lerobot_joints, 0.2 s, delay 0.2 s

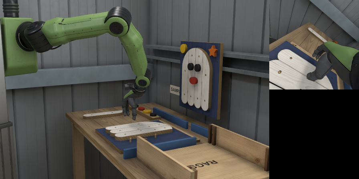R joints -54 115 97 30 60, 398 -373 82, 1 0 -100, 42 91 1, 61, tips 15 8 124, 24 84 125, 7 85 125, -10 40 66. Torso joints 759. Base. Camera -734 -1300 486, 77 61 -19, 62 -78 0
{"j1.pos": -54.5, "j2.pos": 114.6, "j3.pos": 96.9, "j4.pos": 30.1, "j5.pos": 59.9, "grip.pos": 64, "thumb_x.pos": 15.1, "thumb_y.pos": 8.4, "thumb_z.pos": 124.2, "index_x.pos": 24.0, "index_y.pos": 84.2, "index_z.pos": 125.2, "middle_x.pos": 6.5, "middle_y.pos": 84.8, "middle_z.pos": 124.8, "ring_x.pos": -10.0, "ring_y.pos": 40.0, "ring_z.pos": 65.8, "t1.pos": 758.9, "forward.pos": 0.0, "left.pos": 0.0, "turn_left.pos": 0.0}

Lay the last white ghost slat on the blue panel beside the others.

{"j1.pos": -54.4, "j2.pos": 114.8, "j3.pos": 97.0, "j4.pos": 29.9, "j5.pos": 60.1, "grip.pos": 64, "thumb_x.pos": 15.0, "thumb_y.pos": 8.7, "thumb_z.pos": 124.2, "index_x.pos": 24.0, "index_y.pos": 83.5, "index_z.pos": 125.2, "middle_x.pos": 6.6, "middle_y.pos": 84.9, "middle_z.pos": 124.7, "ring_x.pos": -10.0, "ring_y.pos": 40.0, "ring_z.pos": 65.9, "t1.pos": 758.9, "forward.pos": 0.0, "left.pos": 0.0, "turn_left.pos": 7.4}
